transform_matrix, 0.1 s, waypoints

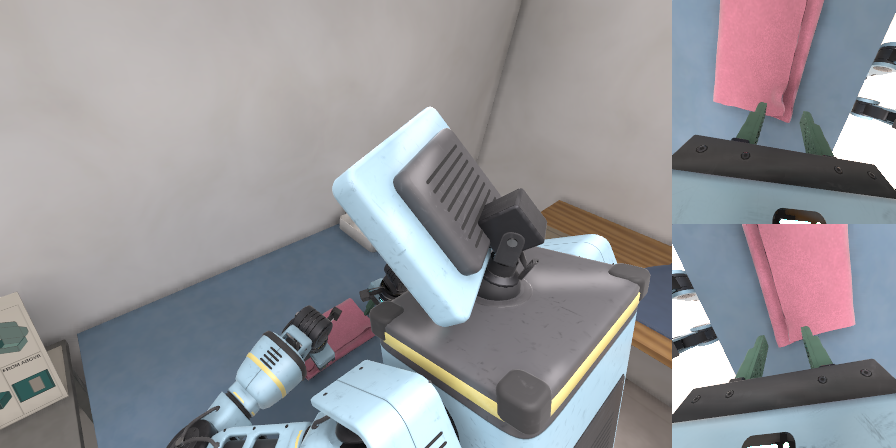R 386 -96 81, 21 16 -96, 98 -3 21, 48. L 385 117 81, 21 -19 -96, -98 -3 -21, 48. Base. Camera -80 427 911, 64 -51 -57, -61 -79 2
right matrix: -0.003 0.978 0.210 0.386 0.986 -0.032 0.165 -0.096 0.168 0.208 -0.964 0.081; gripper: 0.048
left matrix: -0.014 -0.977 0.214 0.385 -0.982 -0.026 -0.185 0.117 0.186 -0.212 -0.959 0.081; gripper: 0.048
base: 0.000 0.000 0.000

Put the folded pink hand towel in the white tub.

right matrix: -0.003 0.978 0.207 0.386 0.986 -0.031 0.162 -0.096 0.165 0.205 -0.965 0.081
left matrix: -0.017 -0.978 0.209 0.384 -0.984 -0.021 -0.178 0.117 0.178 -0.209 -0.962 0.084
